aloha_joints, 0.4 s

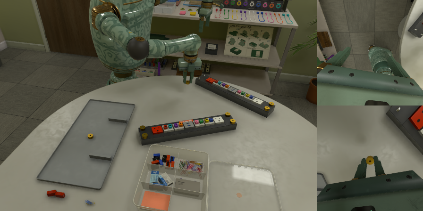R joints 93 30 -93 96 -129 101 -89, 510 -127 93, -1 -1 -100, 82 57 -1, 22. L joints 105 65 -83 120 139 -122 97, 435 293 234, 0 0 -100, 0 -100 0, 110. Torso joints 255. Base. Camera 881 -1174 763, -37 71 -61, 88 47 1
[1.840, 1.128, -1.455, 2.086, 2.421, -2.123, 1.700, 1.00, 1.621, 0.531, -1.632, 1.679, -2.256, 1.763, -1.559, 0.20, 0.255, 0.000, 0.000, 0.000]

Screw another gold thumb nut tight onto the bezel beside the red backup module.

[1.840, 1.128, -1.454, 2.086, 2.421, -2.122, 1.699, 1.00, 1.644, 0.167, -1.656, 1.346, -2.199, 1.734, -1.735, 0.11, 0.255, 0.000, 0.000, 0.000]
